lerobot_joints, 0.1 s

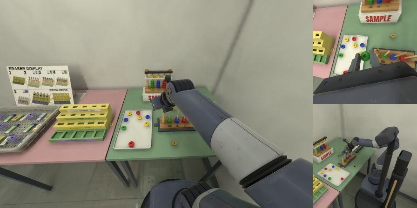R joints -18 -11 104 4 47 -5, 417 126 193, 60 24 -77, 37 -93 -1, 29. Torso joints 304. Base. Camera 24 151 539, 76 -3 -65, -3 -100 0
{"j1.pos": -17.8, "j2.pos": -11.0, "j3.pos": 103.8, "j4.pos": 3.8, "j5.pos": 47.3, "j6.pos": -5.3, "grip.pos": 26, "t1.pos": 304.0, "forward.pos": 0.0, "left.pos": 0.0, "turn_left.pos": 0.0}

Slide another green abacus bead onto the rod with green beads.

{"j1.pos": -11.9, "j2.pos": -10.4, "j3.pos": 102.4, "j4.pos": 1.5, "j5.pos": 48.0, "j6.pos": -1.8, "grip.pos": 22, "t1.pos": 304.0, "forward.pos": 0.1, "left.pos": -0.1, "turn_left.pos": 0.0}
